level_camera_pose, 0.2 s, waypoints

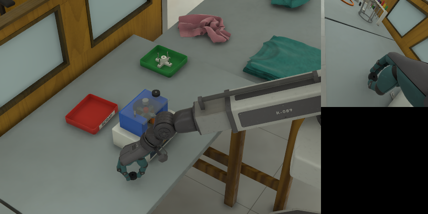R -114 1288 1084, 1 100 0, -100 1 -9, 21, tips 14 29 121, 24 64 122, 6 67 123, -8 29 64, -17 31 57. Base. Camera 1337, -1 67 74, 100 2 0
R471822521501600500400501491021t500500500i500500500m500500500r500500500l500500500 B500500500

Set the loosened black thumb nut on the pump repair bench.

R472830520500600500400500496007t501503499i500500499m500498499r500499500l501500501 B500501500
